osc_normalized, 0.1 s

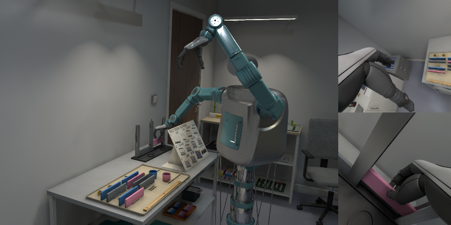R 318 -747 93, 15 -10 -98, 70 -69 18, 4, tips 17 39 123, 21 59 124, 4 57 123. L 478 184 705, 0 0 -100, -100 0 0, 96, tips 15 12 123, 21 -106 124, 4 -106 125. Base. Camera 1064 1463 750, -35 -92 -18, -94 35 4

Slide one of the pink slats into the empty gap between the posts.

[0.002, 0.002, -0.054, 0.000, 0.000, 0.000, 1.00, 0.000, 0.000, 0.000, 0.000, 0.000, 0.000, 0.000, 0.000, 0.000, 0.000, 0.000, 0.000, 0.000, 0.000, 0.000, -1.00, 0.000, 0.000, 0.000, 0.000, 0.000, 0.000, 0.000, 0.000, 0.000, 0.000, 0.000, 0.000]
